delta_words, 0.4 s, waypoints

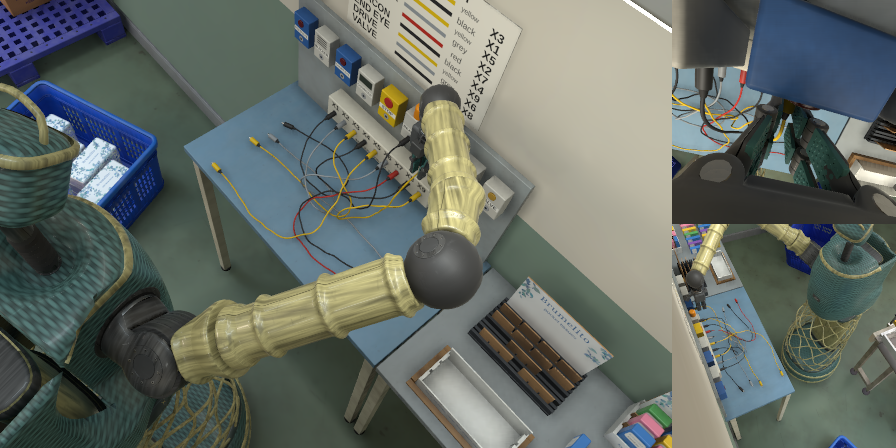R 282 1151 817, 4 100 2, 64 -1 -76, 13. Base. Camera 2272, 5 87 49, 100 -6 0

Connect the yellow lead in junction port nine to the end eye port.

R right 1 away 1 tipaway 0 open 12 B500500500
